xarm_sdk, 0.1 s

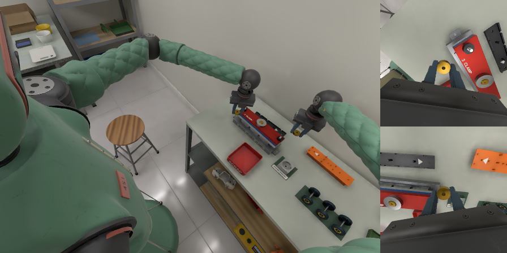R 909 -172 132, -1 0 -100, 34 -94 -1, 31. L 771 90 122, 1 0 -100, 69 -72 0, 29. Base. Camera 205 -231 788, 37 46 -81, 81 -58 3
right.set_servo_cartesian([908.6, -171.9, 132.5, -179.7, 0.4, 19.9])
right.set_gripper_position(237)
left.set_servo_cartesian([771.3, 90.4, 121.8, 179.7, -0.4, 43.6])
left.set_gripper_position(223)
base.move(0.0, 0.0, 0.0)

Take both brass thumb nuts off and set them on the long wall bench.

right.set_servo_cartesian([943.4, -187.5, 94.7, -180.0, -0.2, 14.4])
right.set_gripper_position(139)
left.set_servo_cartesian([737.0, 91.0, 80.2, 180.2, 0.2, 17.1])
left.set_gripper_position(138)
base.move(0.1, 0.0, 0.0)
